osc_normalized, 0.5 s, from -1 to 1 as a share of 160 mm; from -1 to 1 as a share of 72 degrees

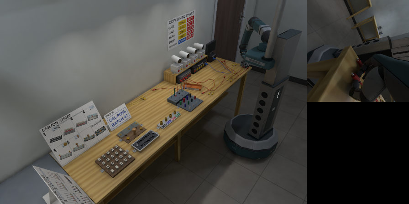R 358 -195 -1, 3 46 -89, -100 6 0, 4, tips 18 32 106, 19 58 108, 6 44 74. Base. Camera -896 1890 1243, 67 -45 -59, -59 -80 -6

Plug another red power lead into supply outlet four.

[0.000, 0.000, 0.000, 0.000, 0.000, 0.000, 1.00, 0.000, 0.015, 0.000, -0.001, -0.010, -0.003, 0.000, 0.001, -0.022, 0.000, 0.000, 0.000]
